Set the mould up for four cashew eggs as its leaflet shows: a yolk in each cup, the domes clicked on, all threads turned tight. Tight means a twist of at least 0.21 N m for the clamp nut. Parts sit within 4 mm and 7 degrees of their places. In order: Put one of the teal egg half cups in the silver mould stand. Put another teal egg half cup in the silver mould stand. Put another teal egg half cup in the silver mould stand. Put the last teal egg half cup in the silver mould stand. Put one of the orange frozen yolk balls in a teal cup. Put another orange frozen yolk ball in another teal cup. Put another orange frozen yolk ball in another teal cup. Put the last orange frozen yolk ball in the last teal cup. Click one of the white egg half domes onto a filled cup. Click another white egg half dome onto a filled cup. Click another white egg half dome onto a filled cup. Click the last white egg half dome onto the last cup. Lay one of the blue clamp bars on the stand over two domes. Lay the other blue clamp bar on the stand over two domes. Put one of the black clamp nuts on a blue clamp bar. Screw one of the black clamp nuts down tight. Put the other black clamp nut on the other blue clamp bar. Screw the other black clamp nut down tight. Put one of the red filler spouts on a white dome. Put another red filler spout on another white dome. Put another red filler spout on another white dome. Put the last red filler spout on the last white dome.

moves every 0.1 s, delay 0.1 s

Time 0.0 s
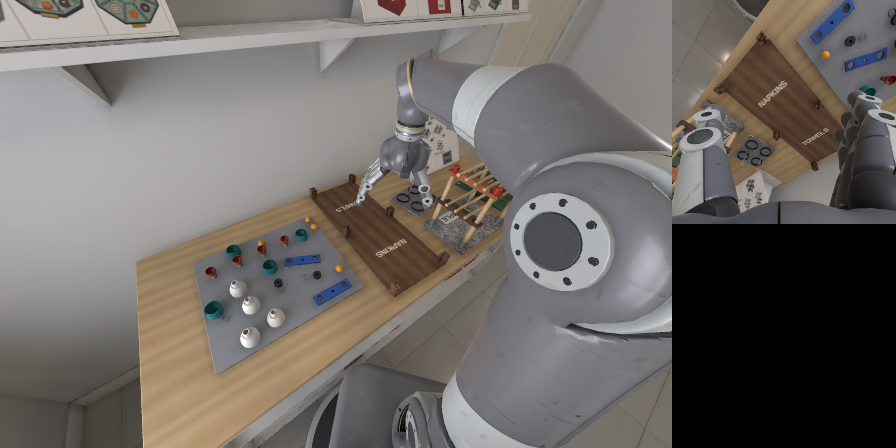C546 R542598371500600500403500524152t500408676i530590678m500590678r470590678e547526272 E514546

hold
Ri500503499r500503499
Ri500513494r500513494
Ri500520490r500520490
Ri500528482r500528482
Ri500522485r500522485
Ri500515489r500515489
Ri500508494r500508494
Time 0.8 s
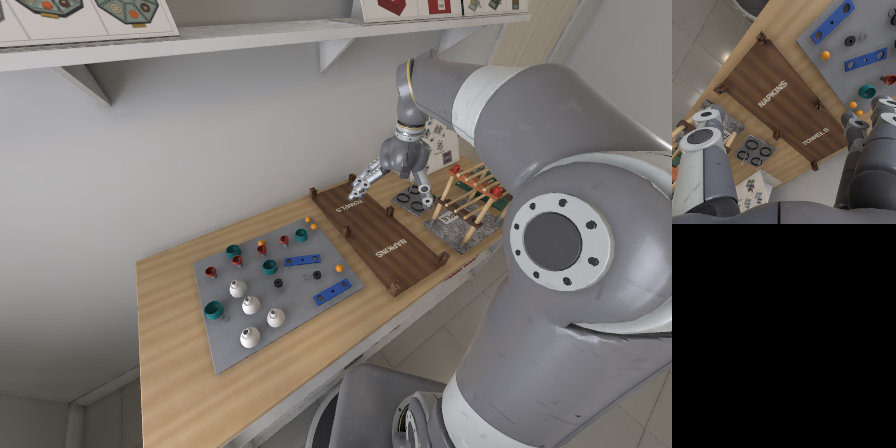C546 R542598371500600500403500524152t500407676i530620661m500590678r470620661e547526272 E514546

hold
Rt500501500m500499500
Rt500509500m500491500
R500499500t500512500m500488500
Rt500511500m500489500
Rt500509499m500490499
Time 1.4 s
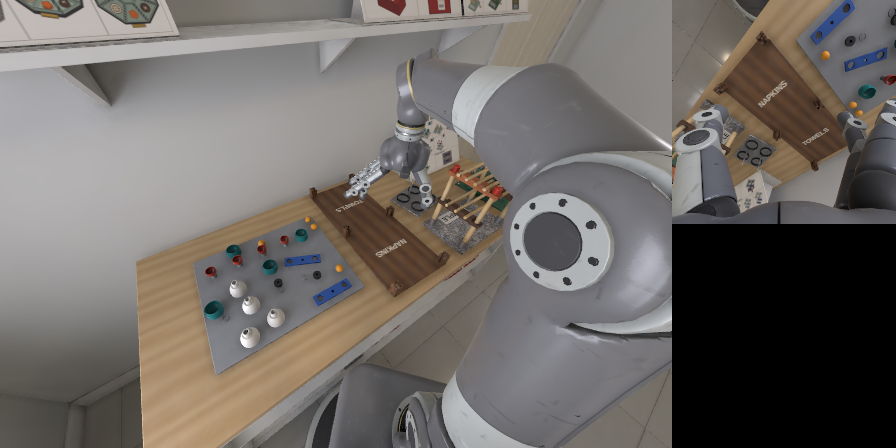C546 R542598371500600500403500524140t500417677i530623658m500580679r470623658e547526272 E514546

Rt500508499m500489499
Rt500507500m500489500
Rt500507500m500488500
Rt500507500m500488500
Rt500508500m500488500
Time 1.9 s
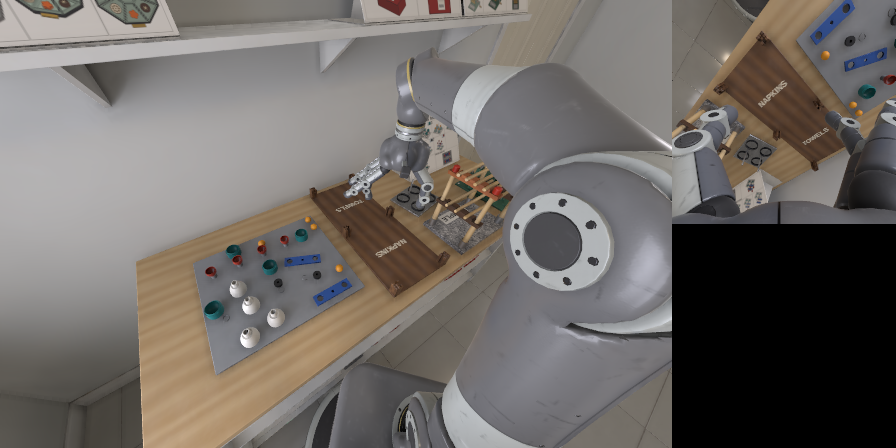C546 R542598371500600500403500524113t500427676i530623658m500564678r470623658e547526272 E514546

R500498500t500508500m500488500
R500495500t500508500m500488500e500496500
R500491500t500509500m500488500e500490500
R500486500t500509500m500495500e500484500
R500481500t500510500m500495500e500481500
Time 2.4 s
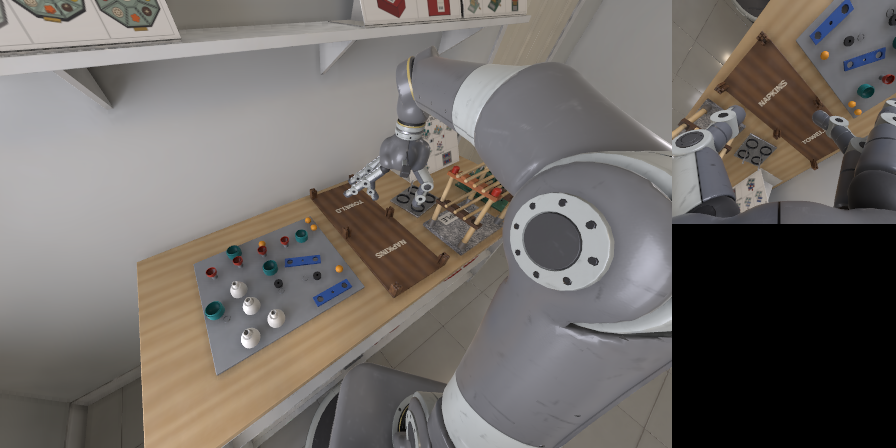C546 R542598371500600500403500524085t500438676i530623658m500546678r470623658e547525272 E514546

R500477500t500510500e500480500
R500474500t500510500e500480500
R500477499t500511500e500480500
R500480499t500504499i500500499m500491499r500500499e500480500
R500481500t500513498i500497502m500477495r500497502e500480500
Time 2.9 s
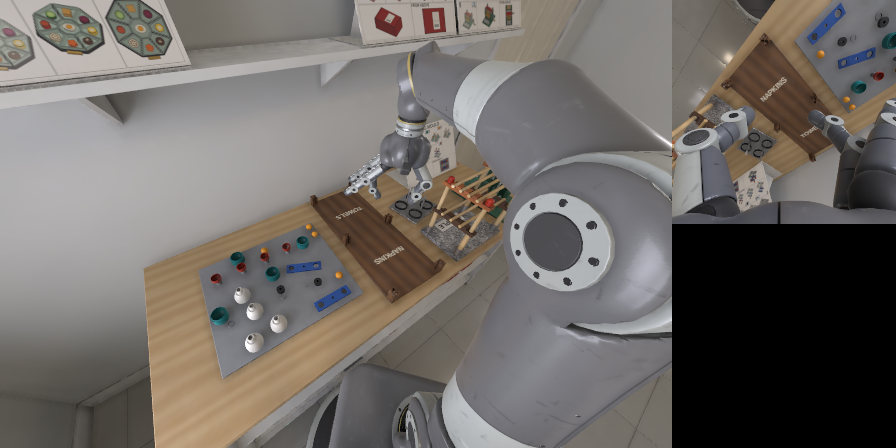C546 R542596371500600500403500524068t500452676i530623658m500543678r470623658e547525272 E514546

R501480500t500503500i500502498m500501500r500502498e500480500
R500479500i500503497r500503497e500480500
R500480500i500503497r500503497e500480500
R500481500i500503497r500503497e500480500
R500482500i500503497r500503497e500480500
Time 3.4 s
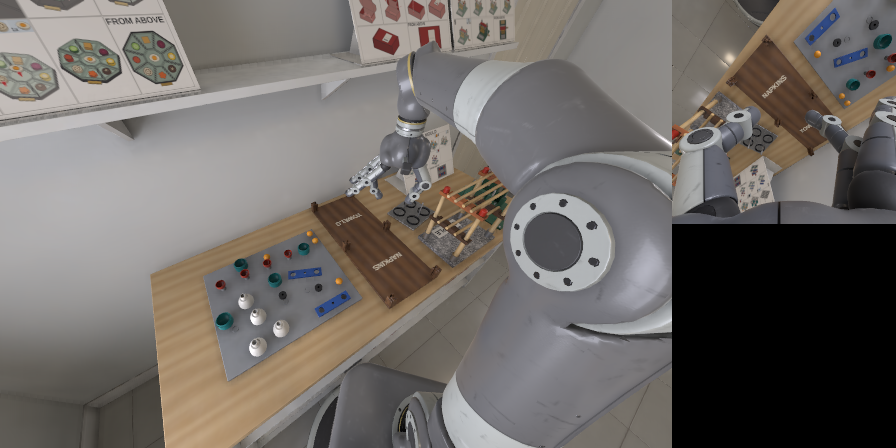C546 R542596371500600500403500524062t500456676i530618663m500541678r470618663e547525272 E514546

R500480500i500504497r500504497e500480500
R500479500e500480500
R500480500e500480500
R500481500i500505496r500505496e500480500
R500480500i500505496r500505496e500480500
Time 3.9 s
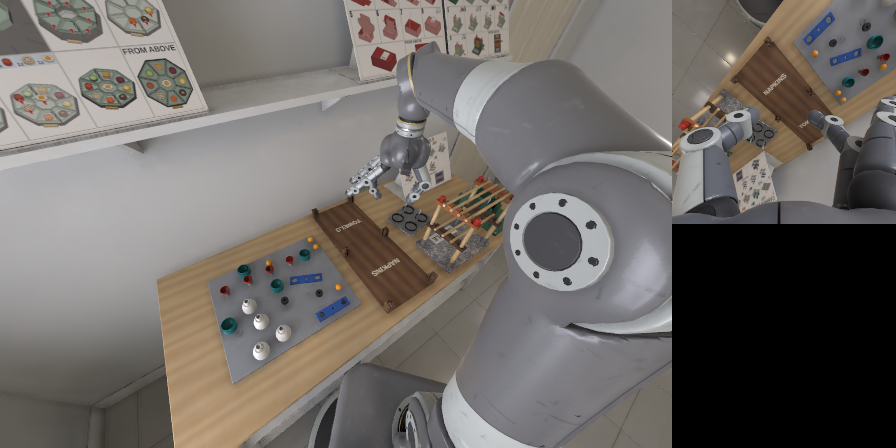C546 R542596371500600500403500524063t500456676i530620661m500542678r470620661e547525272 E514546

R500480500i500504496r500504496e500480500
R500480500e500480500
R500480500i500502498r500502498e500480500
R501482500i500505496r500505496e500480500
R501485499e500480500
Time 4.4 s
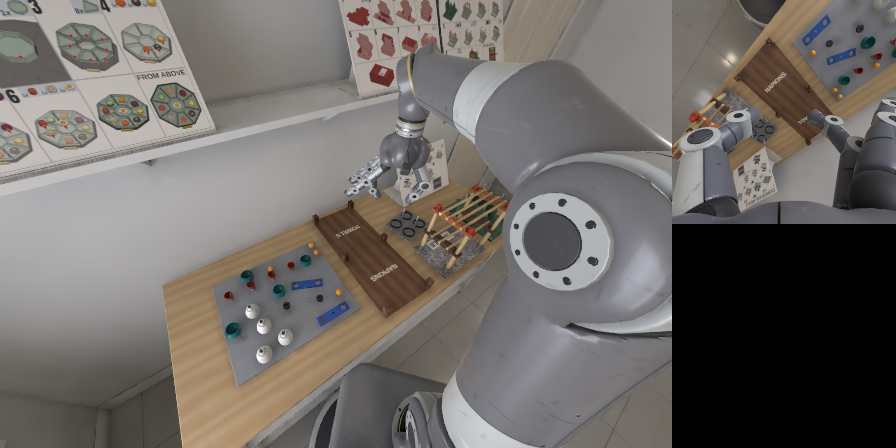C546 R542596371500600500403500524063t500456676i530621660m500542678r470621660e547525272 E514546

R500490499i500503497r500503497e500484500
R500495500e500492500
hold
hold
hold
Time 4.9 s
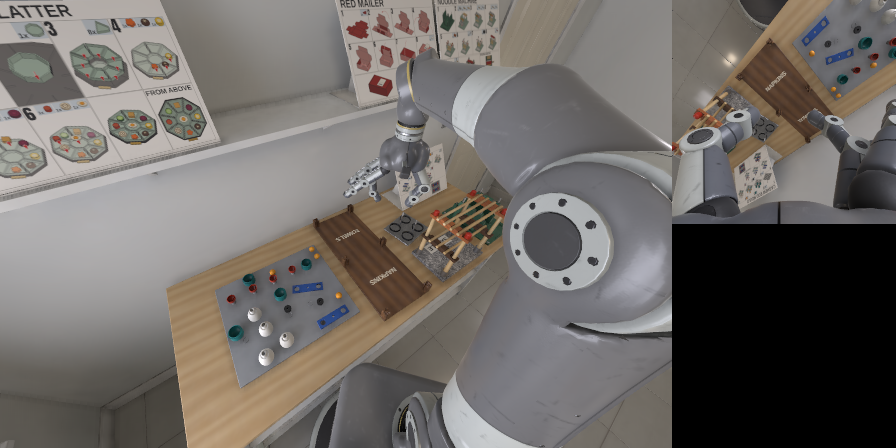C546 R542598371500600500403500524063t500456676i530625657m500542678r470625657e547526272 E514546

hold
B494500500
B482500500
B467500500
B455500500
B448500501
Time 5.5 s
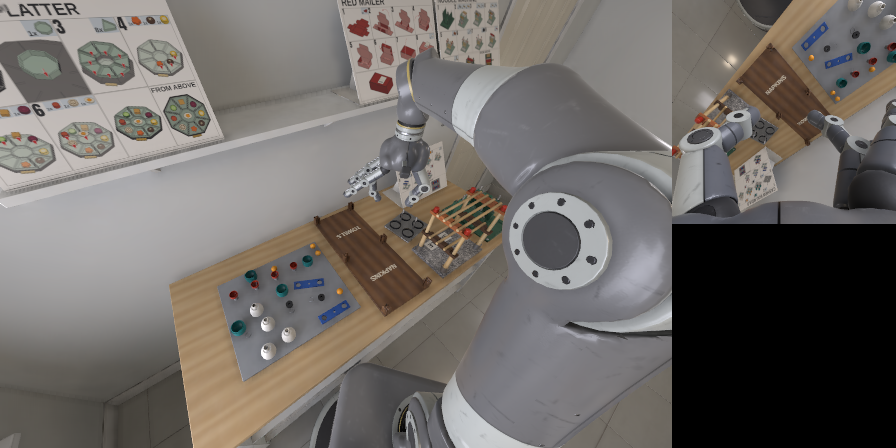C546 R542598371500600500403500524063t500456676i530625657m500542678r470625657e546526269 E514546

B447500501
B451500500
B461500500
B475500500
hold
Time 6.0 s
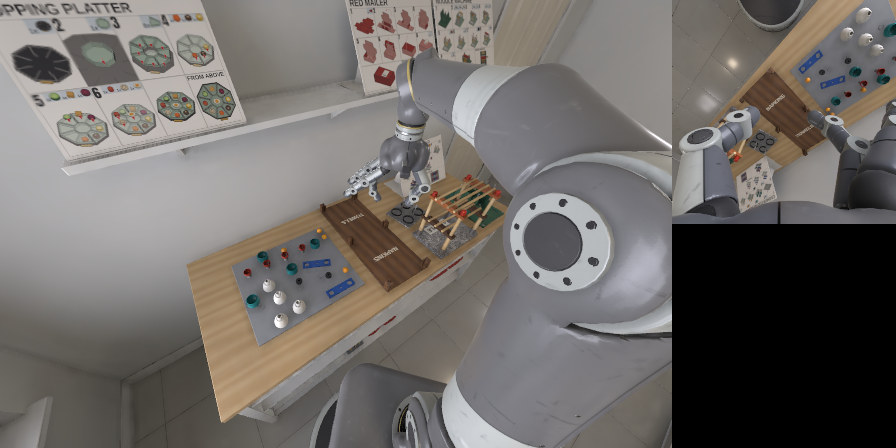C546 R542597371500600500403500524063t500456676i530625657m500542678r470625657e547526272 E514546

B499500493
B501500481
B500500469
B500500458
R502500500 B500500448
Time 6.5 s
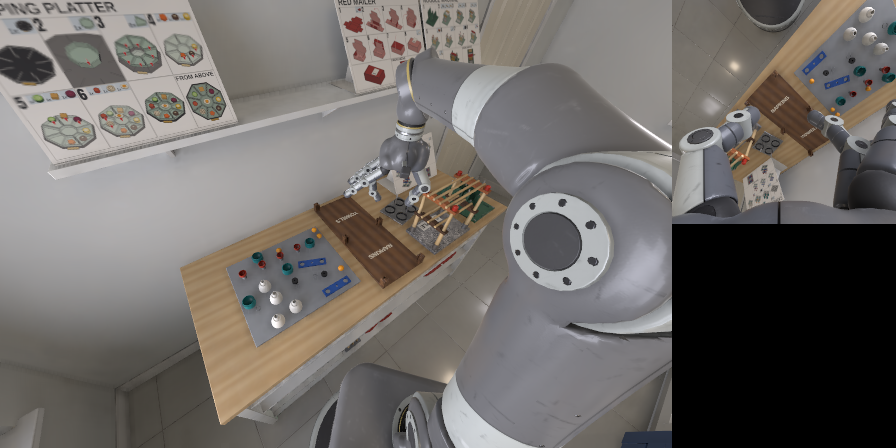C546 R542598371500600500403500524063t500456676i530625657m500542678r470625657e548526272 E514546

B500500439
B500500433
B500500428
B500500425
B500500425
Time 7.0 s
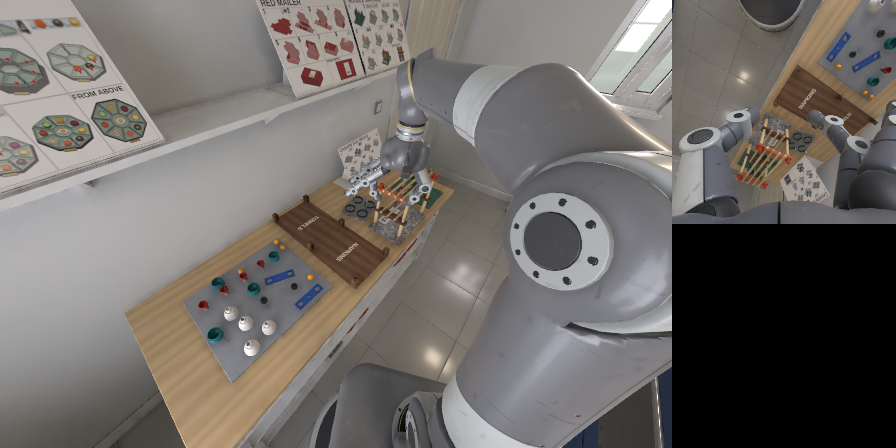C546 R542598371500600500403500524063t500456676i530625657m500542678r470625657e548526272 E514546

B500500427
B500500430
B500500435
B500500442
B500500451
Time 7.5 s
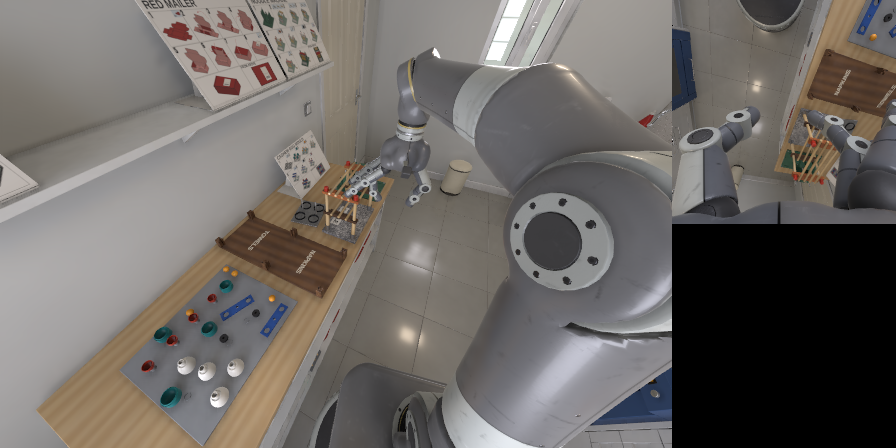C546 R542598371500600500403500524063t500456676i530625657m500542678r470625657e548526272 E514546

B500500462
B500500473
R499499500 B500500485
R498499500 B502500496
B510500501
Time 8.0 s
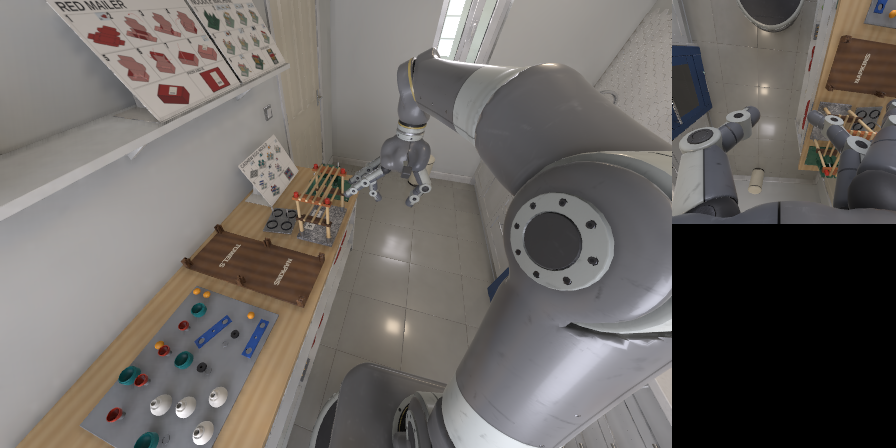C546 R542598371500600500403500524063t500456676i530625657m500542678r470625657e547526273 E514546

B522500501
B534500501
B545500501
B553500501
B558500501
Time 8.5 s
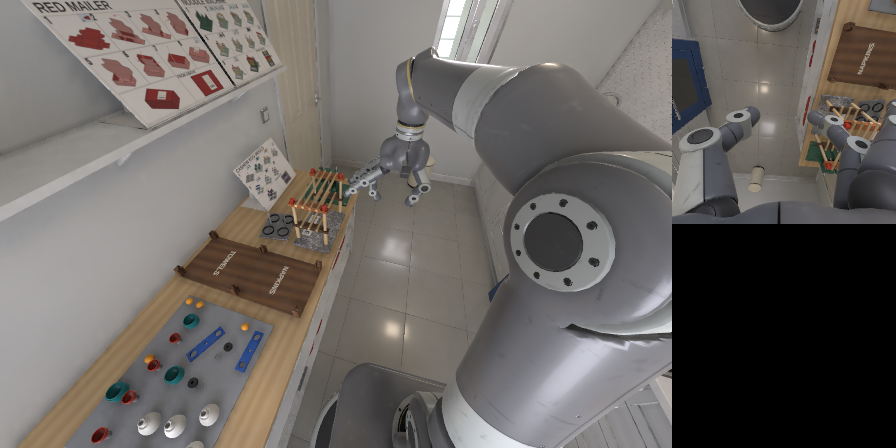C546 R542598371500600500403500524063t500456676i530625657m500542678r470625657e548526276 E514546

B561500501
B563500501
B561500501
B557500501
B550500501
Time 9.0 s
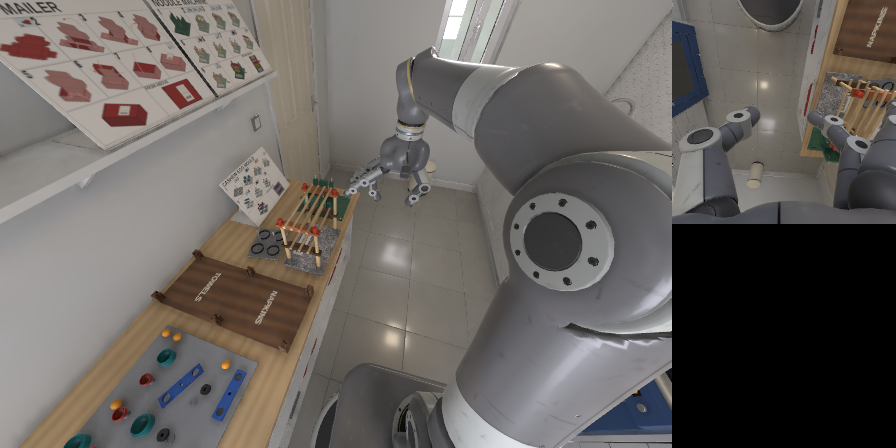C546 R542598371500600500403500524063t500456676i530625657m500542678r470625657e548526275 E514546

B542500500
B532500500
B520500500
B508500501
B502500504
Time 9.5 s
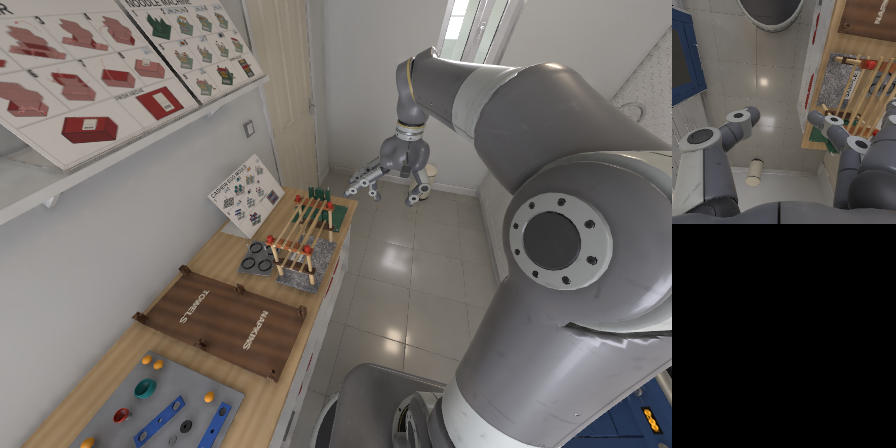C546 R542598371500600500403500524063t500456676i530625657m500542678r470625657e547526272 E514546

B502500510
B504500519
B506500527
R499501500 B507500534
B509500541
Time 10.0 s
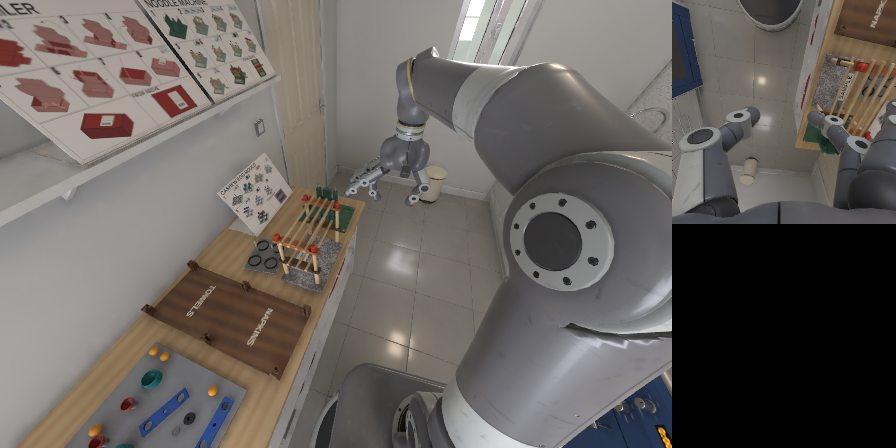C546 R542598371500600500403500524063t500456676i530625657m500542678r470625657e547526273 E514546

B511501547
R499500501 B512501553
B513501559
B515501564
B516501568
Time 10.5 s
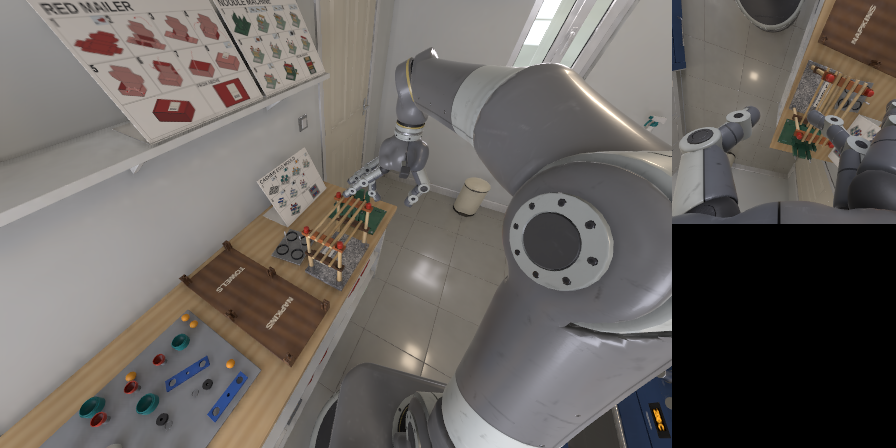C546 R541598371500600500403500524063t500456676i530625657m500542678r470625657e546526273 E514546

B516501572
B517501576
R499499499 B518502579
B519502580
B519502580
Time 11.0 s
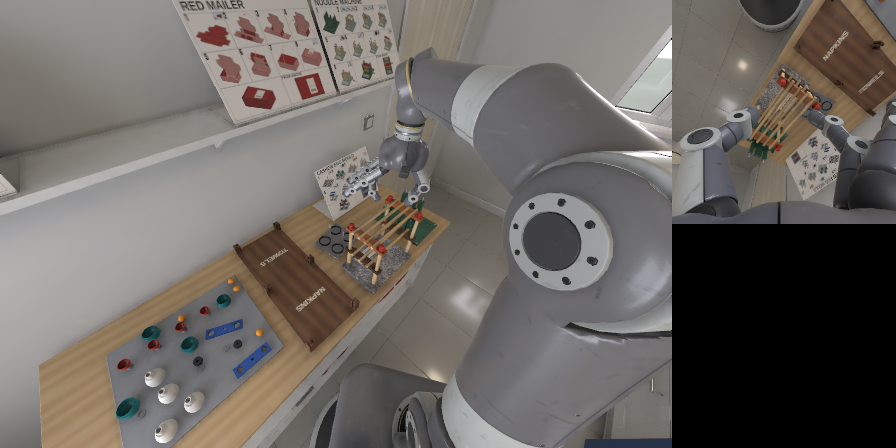C546 R541598371500600500403500524063t500456676i530625657m500542678r470625657e546526274 E514546

B518502580
B518502580
B518502579
B518502577
B517502574
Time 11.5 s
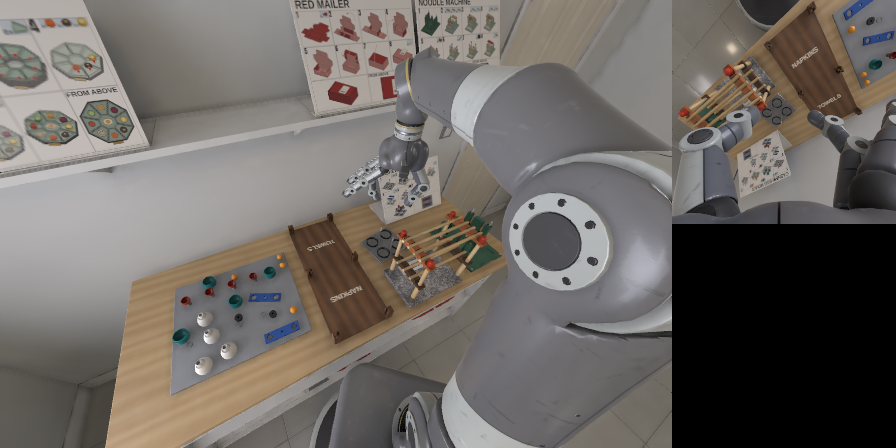C546 R541598371500600500403500524063t500456676i530625657m500542678r470625657e546526273 E514546

B516501570
B515501566
B514501563
B513501558
B512501552
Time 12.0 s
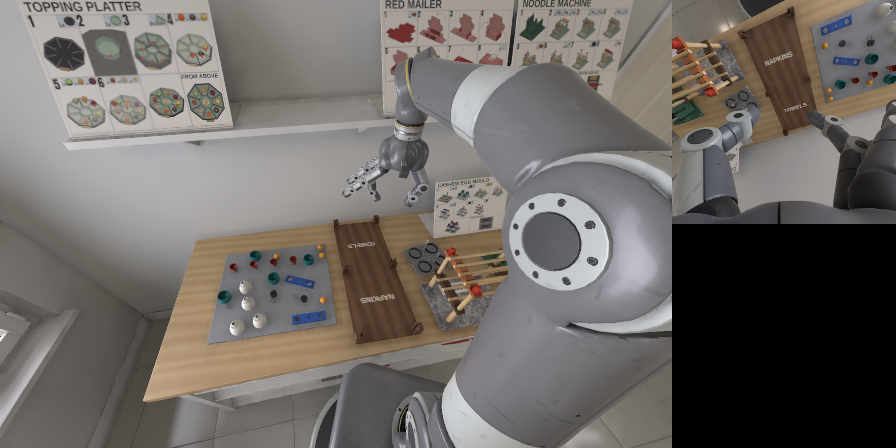C546 R541598371500600500403500524063t500456676i530625657m500542678r470625657e546526273 E514546

B510501546
R501500500 B509501539
B507501532
R501500500 B505501525
B504501517
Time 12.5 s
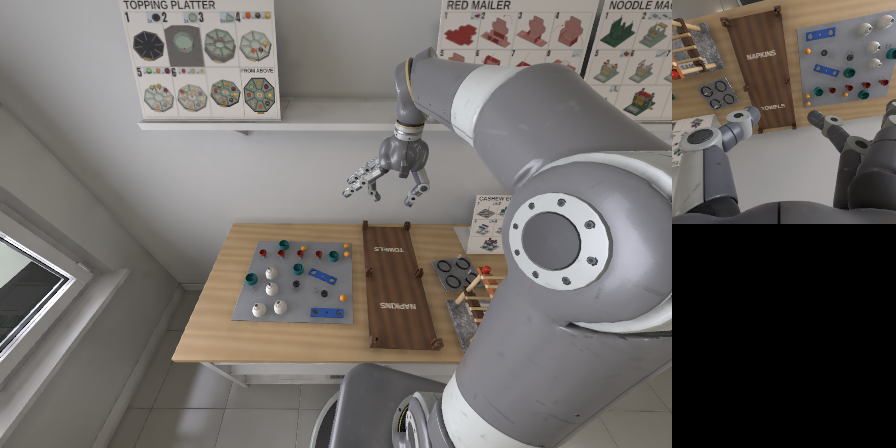C546 R541598371500600500403500524063t500456676i530625657m500542678r470625657e547526272 E514546

R502500499 B502501510
R502500500
hold
hold
hold
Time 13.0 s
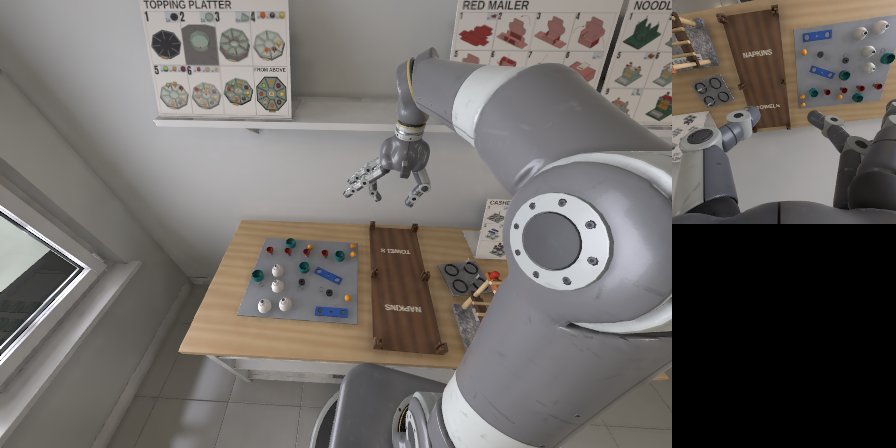C546 R542598371500600500403500524063t500456676i530625657m500542678r470625657e547526272 E514546

hold
hold
B500500500 E499501
E484509
E459524
E436538
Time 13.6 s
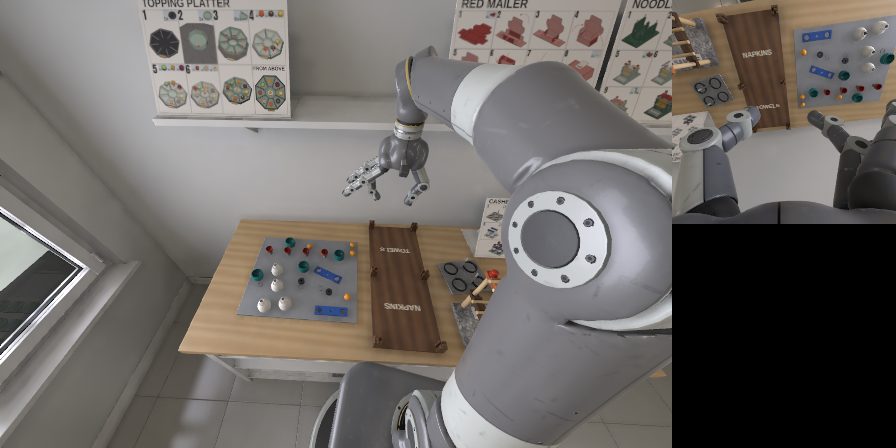C547 R537597372500600500402500521063t500456676i530625657m500542678r470625657e546525274 E512547

E430542
E447532
hold
hold
hold
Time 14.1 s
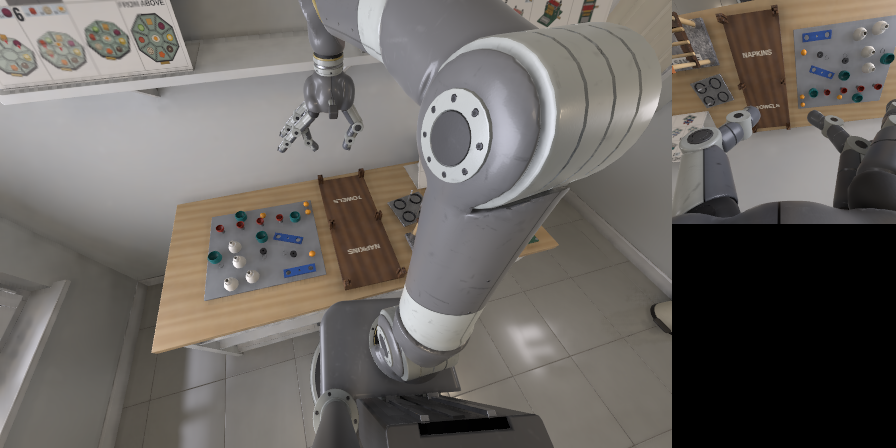C557 R496594379500600500400500493063t500456676i530625657m500542678r470625657e532522287 E496557

hold
hold
hold
R500491500
R498486501500501500500
R492500505501503500500
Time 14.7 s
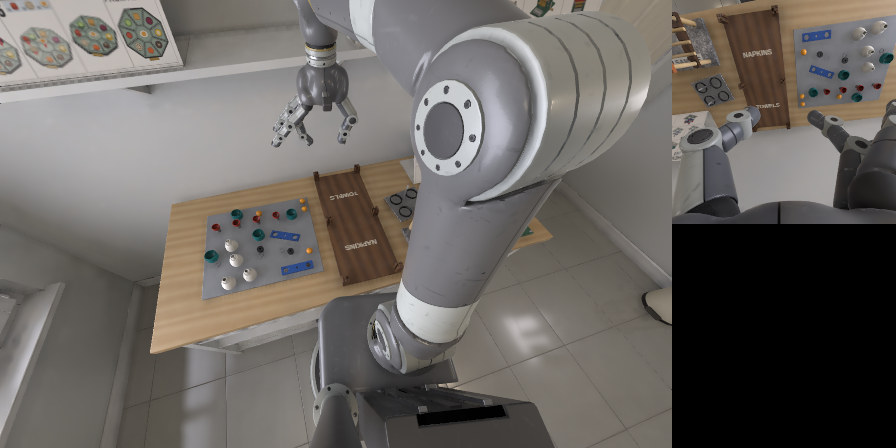C557 R495591379500600500400500493063t500456676i530625657m500542678r470625657e531522288 E495557

R485520509501505500500
R481535512501506500500
R481543512502507500500
R481546510502507500500
R481546511502507501500
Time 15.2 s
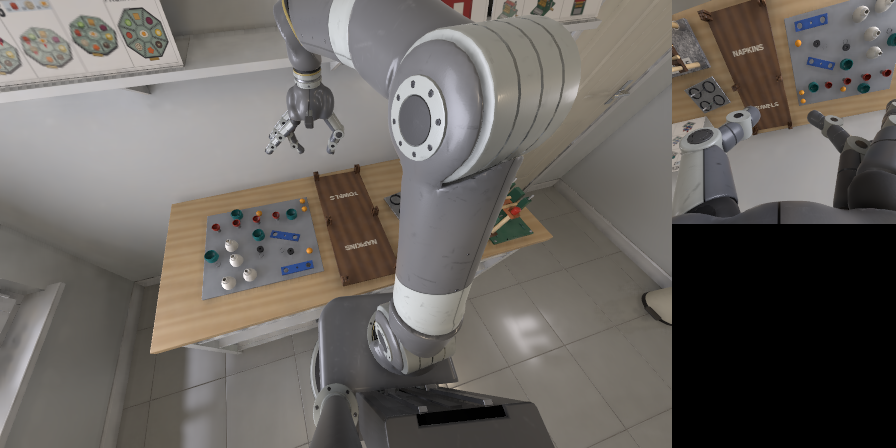C557 R485609385501600502400501505063t500456676i530625657m500542678r470625657e527525296 E495557

R481546511503507501500
R481546511503506500500
R481546511502506500500
R480546511502507501500
R481546512503507501500
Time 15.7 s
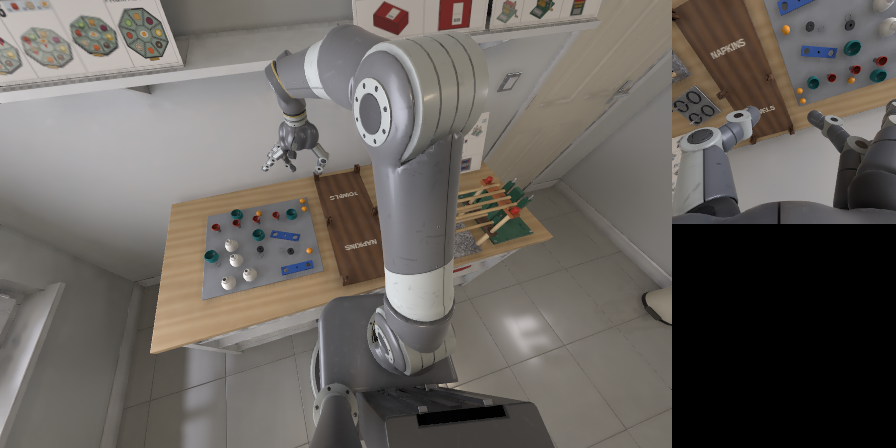C557 R474635392502600505402501518063t500456676i530625657m500542678r470625657e519531308 E495557

R481546511503506500500
R481546511503506500500
R481546512503507500500
R481546512503507500500
R481546511502506500500
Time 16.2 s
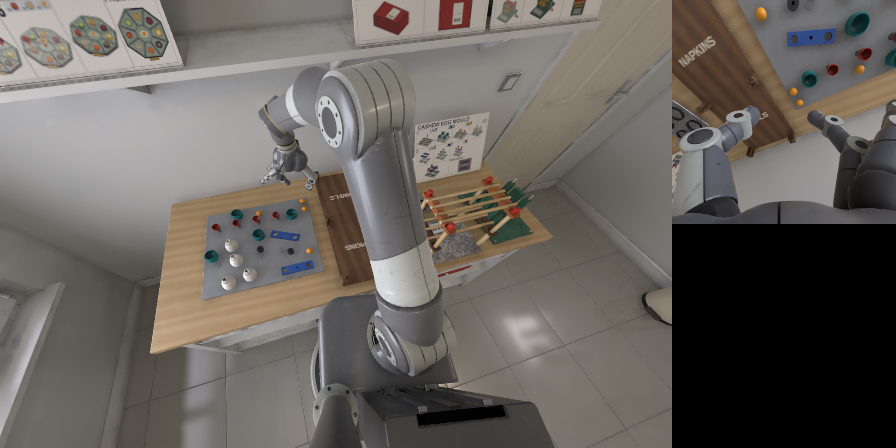C557 R463661398504600508405501531063t500456676i530625657m500542678r470625657e508543321 E495557

R481546512502506500500
R481547512503507500500
R481546511503507500500
R481545511503506500500
R481545511502506501500
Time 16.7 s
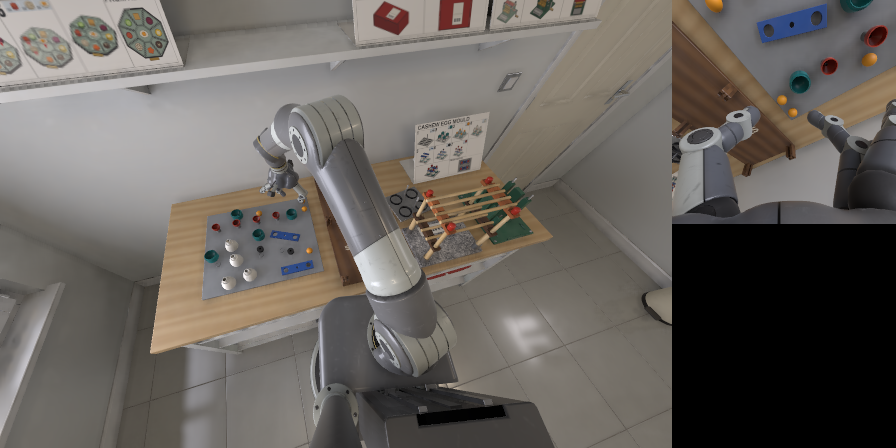C557 R453687405506599510410501543063t500456676i530625657m500542678r470625657e495561332 E495557

R483542511502506501500
R487535508502505500500
R492526505502503500500
R496514503
hold
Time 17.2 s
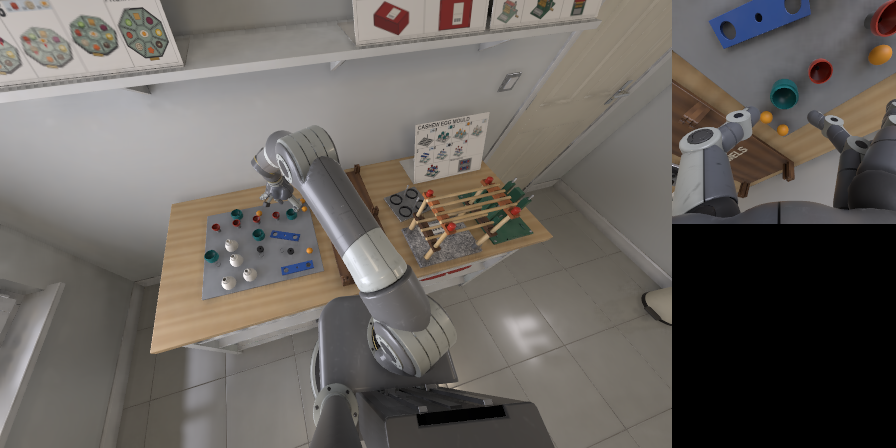C557 R447704408507599511413501550063t500456676i530625657m500542678r470625657e488575337 E495557

hold
hold
R501506501
R502513501
R502519501
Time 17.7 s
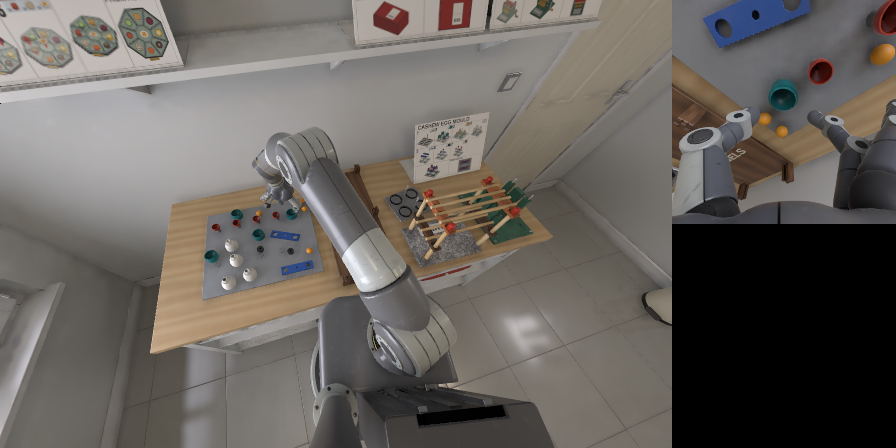C557 R447707409507599512413500550063t500456676i530625657m500542678r470625657e487576338 E495557

R501521501
R501522500
R501521500
R501517500
R500512500
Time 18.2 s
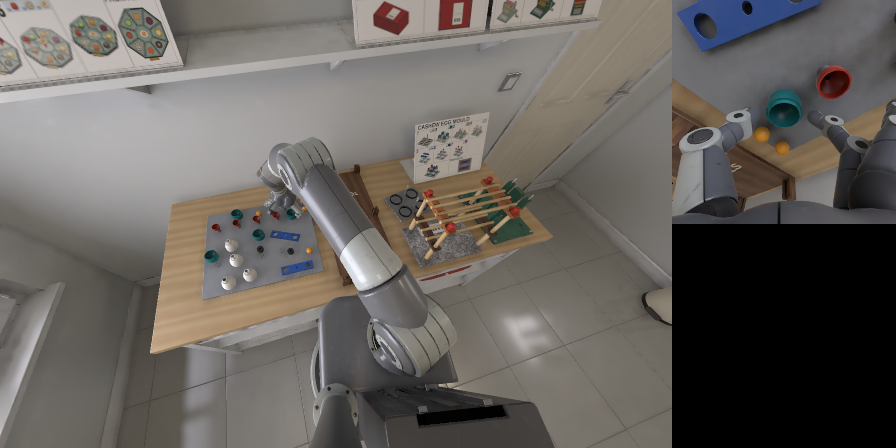C557 R448718409507599512413500550063t500456676i530625657m500542678r470625657e486584340 E495557

R500506500
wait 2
Rt500505500m500496500
Rm500495500
Rt500505500
Rt500506500m500495500
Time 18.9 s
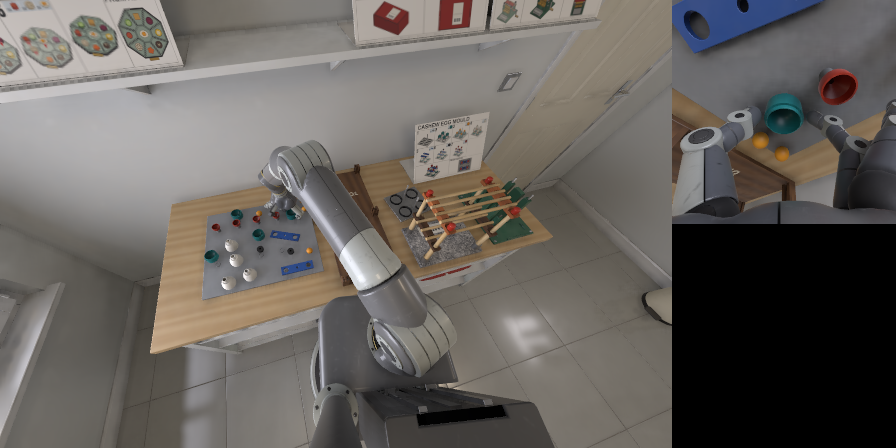C557 R448720409507599512413500550057t500459676i530625657m500539678r470625657e486585341 E495557

Rt500506500m500495500
Rt500506500m500495500
Rt500506499m500495500
Rt500503499i500499501m500496499r500499501
Rt500506498i500495505m500491498r500495505
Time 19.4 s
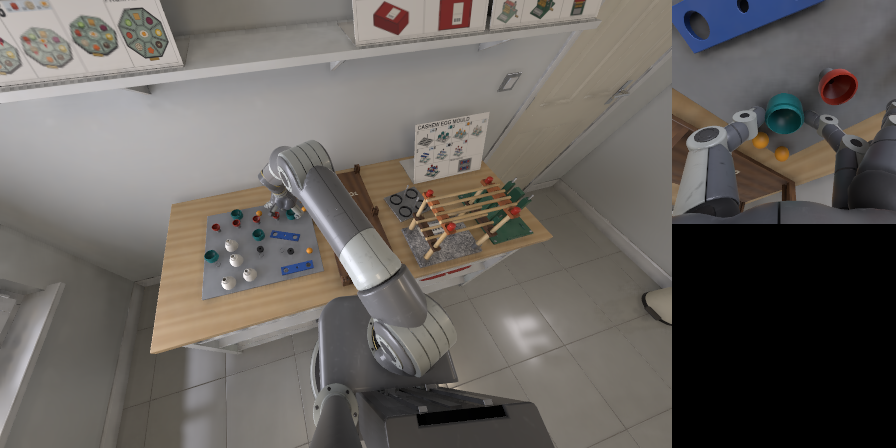C557 R447720409507599512413500550047t500464676i530625657m500535678r470625657e486585341 E495557

Rt500509497i500493506m500485496r500493506
R500498500i500493506m500484496r500493506
R500491500t500510498i500492506m500484496r500492506
R502482500i500492506r500492506
R510473502i500492506r500492506
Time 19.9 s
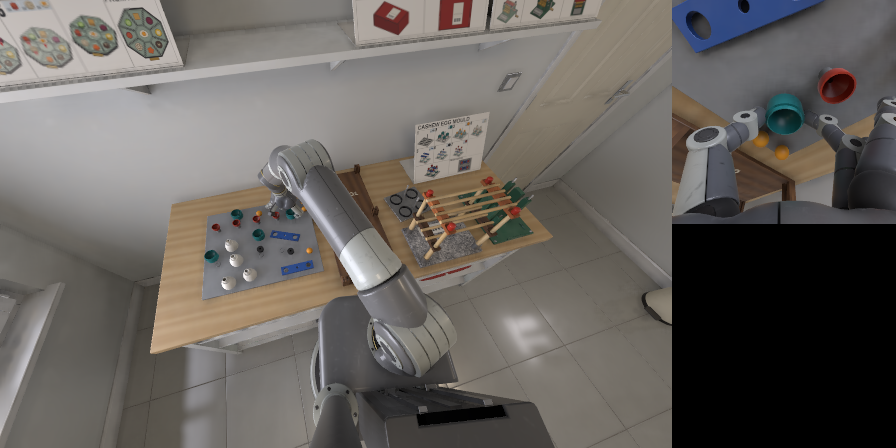C557 R448717409507599512413500550046t500465676i530616664m500534678r470616664e486582340 E495557

R520469504500501500500i500492505r500492505
R533474507i500492505r500492505
R544482510500502500500i500492505r500492505
R549486511i500492504r500492505
R550486511499502500500
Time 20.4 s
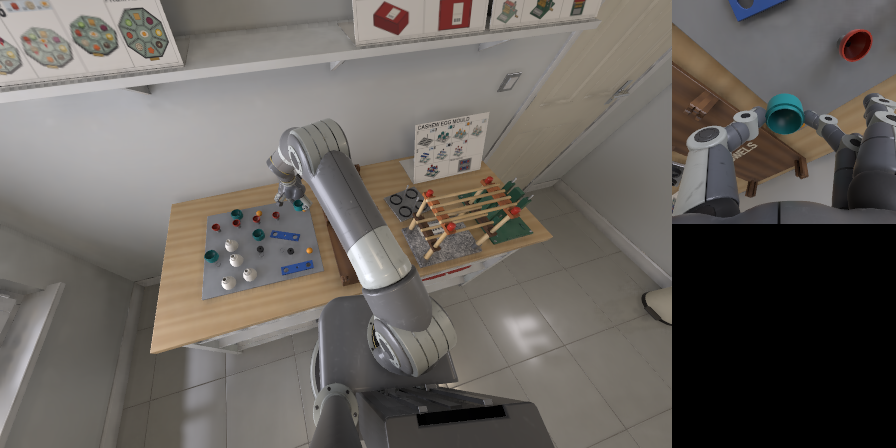C557 R464704412507599513414499552045t500465676i530604672m500534678r470604672e498569340 E495557

R550486511499502499500
R549486511500502499500i500495502r500499500
R549487511500502500500
R550487511500502500500
R551488511499502500500i500498501m500484496r500498501
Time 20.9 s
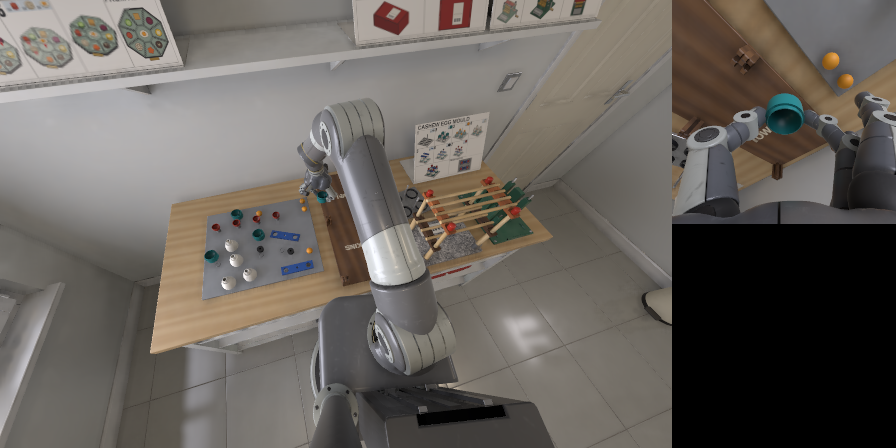C557 R492696419507599512416499554045t500465676i530596675m500534678r470599675e514561341 E495557

R549490511499502500500e523494502
R550491512500502499500
R550491512500502499500
R551493511500503500500
R551495511
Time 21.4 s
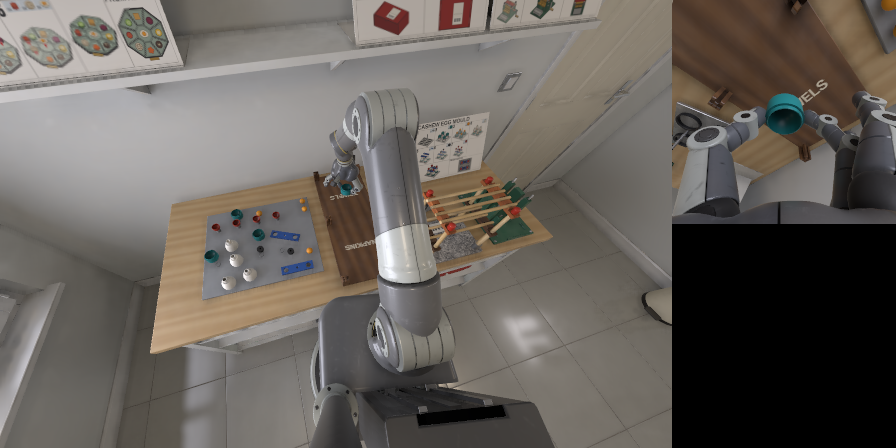C557 R520691425508599511418500558045t500465676i530595676m500534678r470597676e528559343 E495557

R550495511500502500500
R550496511500502499500
R551498511500502499500
R551499512500502500500
R551500512500502500500
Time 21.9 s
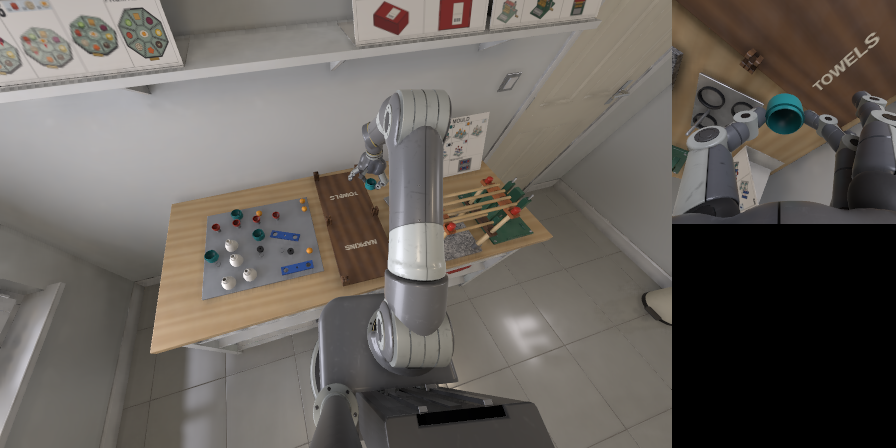C557 R548689431509599511421500561045t500465676i530595676m500534678r470597676e543561345 E495557

R551501511500502500500
R551502511501502500500
R551502511501502500500
R551502511500502500500
R550502511500502500500
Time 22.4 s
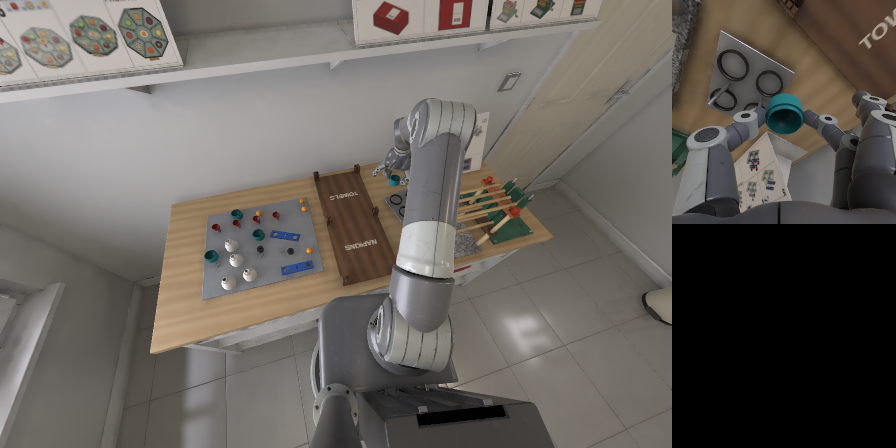C557 R577690437508599510423500564045t500465676i530595676m500534678r470597676e557570348 E495557

R549503511501502499500
R546503510501502499500
R535505508
R522507505
R510505502
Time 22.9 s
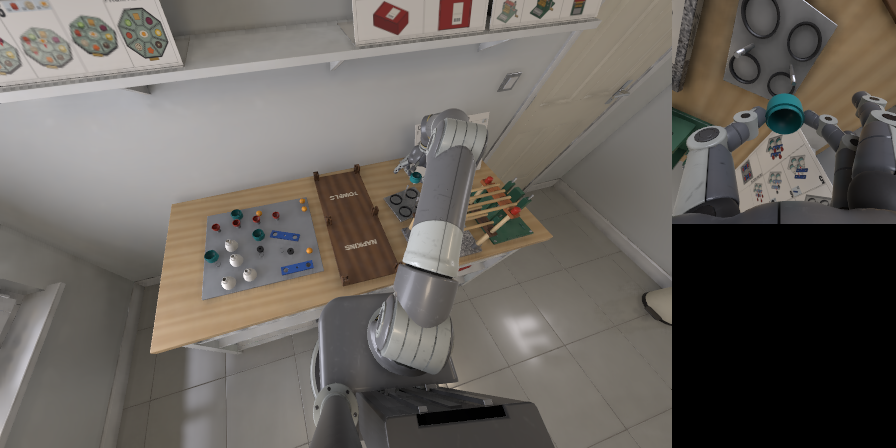C557 R600692442509599510425500566045t500465676i530595676m500534678r470597676e568581351 E495557

hold
hold
R500500500
R500501500
R499507500
